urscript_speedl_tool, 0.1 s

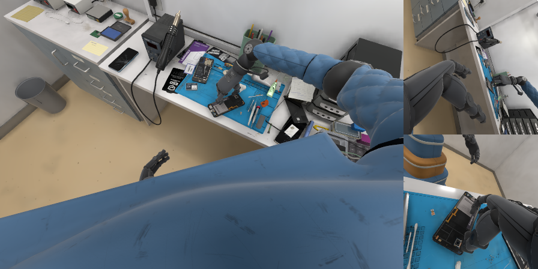R 116 601 445, 9 99 4, -89 10 -45, 29, tips 17 16 108, 27 78 109, 6 44 75, -13 40 67. L -124 583 134, 87 -8 48, 42 -37 -83, 96, tips 17 13 122, 29 -106 123, 6 -107 125, -18 -107 121. Head -15 66. Camera 1371, 0 92 40, 100 0 0

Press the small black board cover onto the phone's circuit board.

speedl(in_tool([0.001, -0.003, 0.023, 0.00, 0.00, 0.00]), a=5) # right
rq_move(179) # right
set_thumb([0.000, 0.000, 0.000]) # right
set_index([0.000, 0.000, 0.000]) # right
set_middle([0.000, 0.000, 0.000]) # right
set_ring([0.000, 0.000, 0.000]) # right
speedl(in_tool([0.000, 0.000, 0.000, 0.00, 0.00, 0.00]), a=5) # left
rq_move(0) # left
set_thumb([0.000, 0.000, 0.000]) # left
set_index([0.000, 0.000, 0.000]) # left
set_middle([0.000, 0.000, 0.000]) # left
set_ring([0.000, 0.000, 0.000]) # left
set_head([0.00, 0.00])
